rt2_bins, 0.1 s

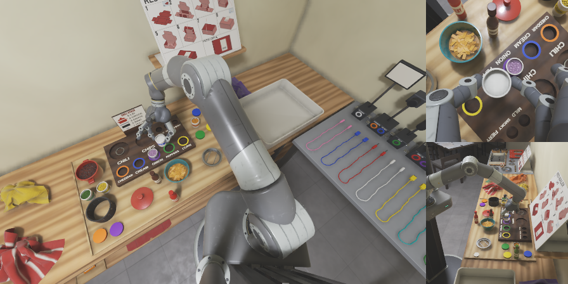R 463 443 170, -46 9 -88, 20 98 0, 46, tips 0 -36 176, 30 100 173, 0 33 178, -30 100 173. Base. Camera 8 160 922, 51 2 -86, 4 -100 0

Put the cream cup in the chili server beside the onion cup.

0 123 133 127 128 128 142 203 128 128 128 128 128 128 128 128 128 128 128 128 128 128 128
